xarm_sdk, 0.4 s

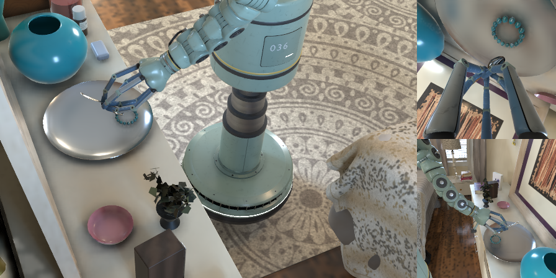R 158 -546 80, -14 -79 -59, 91 -34 24, 0, tips 0 -4 189, -10 3 180, 3 4 190, -6 8 193, -9 -3 192. Camera 1287 -854 1275, -58 32 -75, 42 90 6
arm.set_servo_cartesian([157.8, -546.5, 79.6, 157.5, 50.3, 51.6])
arm.set_gripper_position(0)
arm.move_thumb(0.0, -3.5, 189.0)
arm.move_index(-9.9, 3.2, 179.8)
arm.move_middle(2.7, 3.7, 190.0)
arm.move_ring(-5.7, 7.8, 192.8)
arm.move_little(-9.1, -3.0, 192.3)

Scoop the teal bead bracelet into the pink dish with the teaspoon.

arm.set_servo_cartesian([161.1, -536.2, 89.8, 157.8, 50.4, 51.6])
arm.set_gripper_position(4)
arm.move_thumb(0.0, 10.8, 184.0)
arm.move_index(7.6, -2.8, 188.8)
arm.move_middle(-0.3, 0.4, 188.1)
arm.move_ring(5.0, -6.9, 184.2)
arm.move_little(9.0, 3.1, 184.2)
